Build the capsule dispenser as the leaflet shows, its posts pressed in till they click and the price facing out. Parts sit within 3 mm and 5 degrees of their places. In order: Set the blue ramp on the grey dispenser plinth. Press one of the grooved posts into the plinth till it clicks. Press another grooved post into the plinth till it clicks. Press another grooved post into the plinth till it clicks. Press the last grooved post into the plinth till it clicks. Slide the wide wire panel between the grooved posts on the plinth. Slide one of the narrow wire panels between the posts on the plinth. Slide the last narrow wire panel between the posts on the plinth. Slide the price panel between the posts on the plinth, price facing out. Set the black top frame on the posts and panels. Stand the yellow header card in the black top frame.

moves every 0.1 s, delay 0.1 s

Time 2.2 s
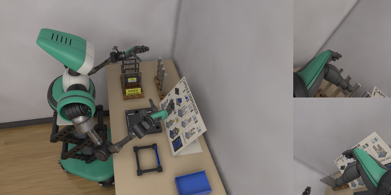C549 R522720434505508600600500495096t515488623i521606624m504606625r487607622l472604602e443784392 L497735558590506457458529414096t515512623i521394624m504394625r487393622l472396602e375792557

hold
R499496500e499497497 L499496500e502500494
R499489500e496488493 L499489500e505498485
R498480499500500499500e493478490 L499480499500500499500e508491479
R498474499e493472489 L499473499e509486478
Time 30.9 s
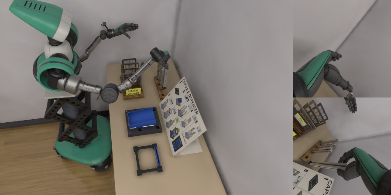C549 R531713496552585510481500598015t515530624i524560626m506560625r490542556l478542551e451718442 L476711593590505457458530414096t515512623i521394624m504394625r487393622l472396602e362772572

R491490445
R491492445500499501500
R491494444500498501500
R491497444499498500500
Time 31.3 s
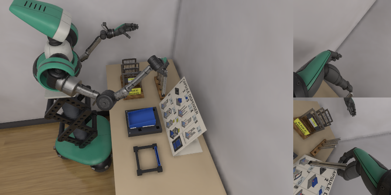C549 R528710474552585512479499598015t515530624i524560626m506560625r490542556l478542551e448718430 L476711593590505457458530414096t515512623i521394624m504394625r487393622l472396602e362772572

R491502445
R491509446
R492522451500499501500
R493533458
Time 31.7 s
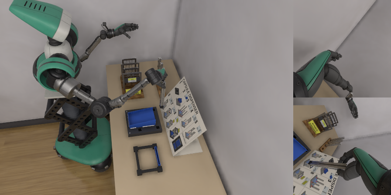C549 R524714451552585512478500598015t515530624i524560626m506560625r490542556l478542551e442721419 L476711593590505457458530414096t515512623i521394624m504394625r487393622l472396602e362772572

R495543469
R497549479
R498550489
R499546496
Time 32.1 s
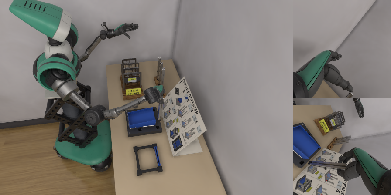C549 R522733442551585512477499597015t515530624i524560626m506560625r490542556l478542551e434730413 L476711593590505457458530414096t515512623i521394624m504394625r487393622l472396602e362772572

R499535499
R499524500
R499512500
hold
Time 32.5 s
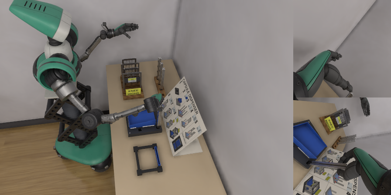C549 R522745441551585512477500597015t515530624i524560626m506560625r490542556l478542551e431735413 L476711593590505457458530414096t515512623i521394624m504394625r487393622l472396602e362772572

hold
hold
hold
hold
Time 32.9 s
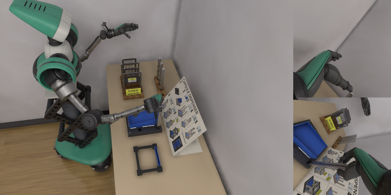C549 R522745441551585512477500597015t515530624i524560626m506560625r490542556l478542551e431735413 L476711593590505457458530414096t515512623i521394624m504394625r487393622l472396602e362772572

R500498501
hold
hold
hold
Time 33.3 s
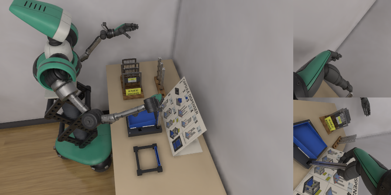C549 R522744441551585512477500597015t515530624i524560626m506560625r490542556l478542551e431734413 L476711593590505457458530414096t515512623i521394624m504394625r487393622l472396602e362772572

hold
R499500500500502499500
R499500501500504499500t502514496i499494498m499495498r500501499l500500499
R498500501500505500500
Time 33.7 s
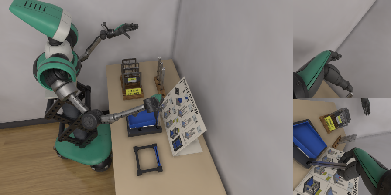C549 R522745442552585511480500598015t515530624i524560626m506561625r490542556l478542551e430735412 L476711593590505457458530414096t515512623i521394624m504394625r487393622l472396602e362772572

R498499501500505500500
R498500501500504500500
R499501500500503500500
R500503500500502500500
